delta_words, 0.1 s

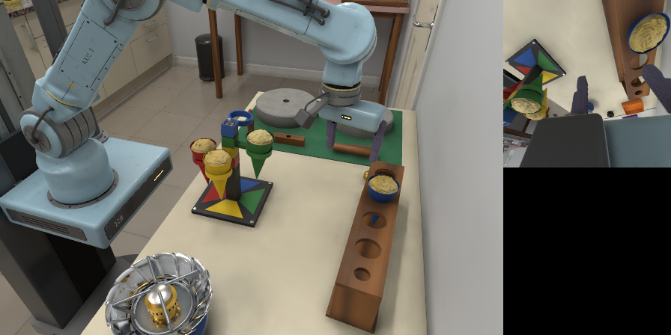R 144 370 557, 0 100 -1, 82 -1 -57, 72. Base. Camera 568, -2 61 79, 100 3 0

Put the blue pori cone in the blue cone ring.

R right 47 down 21 near 21 tipaway 1 ccw 7
